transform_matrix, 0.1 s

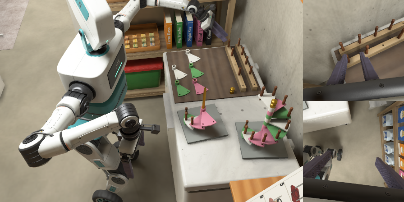R 338 -380 254, 0 0 -100, 0 -100 0, 128. L 574 560 129, 73 0 -69, 0 -100 0, 36. Base. Camera 603 -910 1248, -21 62 -76, 96 26 -6
right matrix: 1.000 -0.001 0.001 0.338 -0.001 -1.000 0.000 -0.380 0.001 0.000 -1.000 0.254; gripper: 0.128
left matrix: 0.687 0.005 0.726 0.574 0.004 -1.000 0.003 0.560 0.726 0.001 -0.687 0.129; gripper: 0.036
base: 0.000 0.000 0.000

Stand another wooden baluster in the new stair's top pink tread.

right matrix: 1.000 -0.001 0.000 0.338 -0.001 -1.000 0.000 -0.380 0.000 0.000 -1.000 0.254
left matrix: 0.683 0.016 0.730 0.578 0.010 -1.000 0.013 0.582 0.730 -0.001 -0.684 0.123
